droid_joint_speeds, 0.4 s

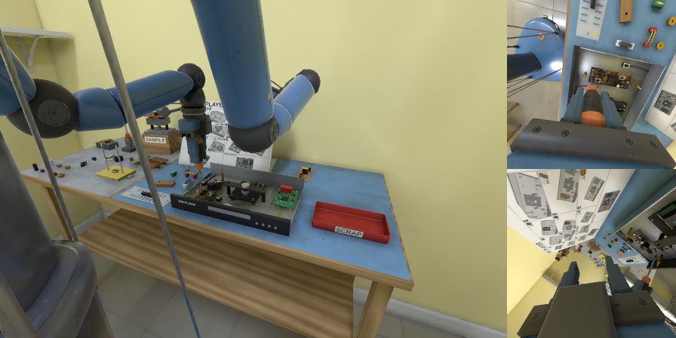R joints 45 13 95 54 -99 50, 517 -402 242, 59 54 -60, -75 8 -66, 50. L joints -51 28 74 0 -103 -73, 406 -193 165, 0 0 -100, 82 -57 0, 30. Torso joints 793. Base. Camera -269 -182 436, 87 -24 -43, -26 -97 1

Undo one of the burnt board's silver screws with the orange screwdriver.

[0.00, 0.00, 0.00, 0.00, 0.00, 0.00, 0.46, 0.00, 0.00, -0.02, 0.00, 0.03, -1.79, 1.00, 0.000, 0.000, 0.000, 0.000]
